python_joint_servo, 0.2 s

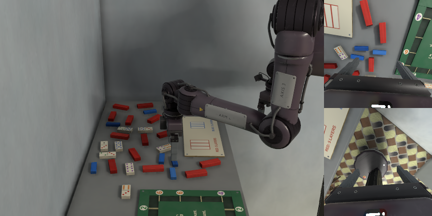R joints -58 -8 9 134 -14 -75 32, 166 -243 106, 0 0 -100, -49 -87 0, 110. L joints -2 -1 -12 97 -18 -95 57, 428 117 106, 2 -1 -100, -45 89 -1, 110. Torso joints 859. Base. Camera -34 1266 813, 36 -84 -41, -92 -40 0
right.servo_j([-1.013, -0.133, 0.156, 2.333, -0.248, -1.307, 0.553])
right.gripper.move(0.110)
left.servo_j([-0.037, -0.020, -0.210, 1.701, -0.319, -1.651, 0.990])
left.gripper.move(0.110)
torso.move(0.859)
base.move(0.000, 0.000, 0.000)

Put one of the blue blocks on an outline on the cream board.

left.servo_j([-0.043, -0.029, -0.196, 1.704, -0.319, -1.669, 0.982])
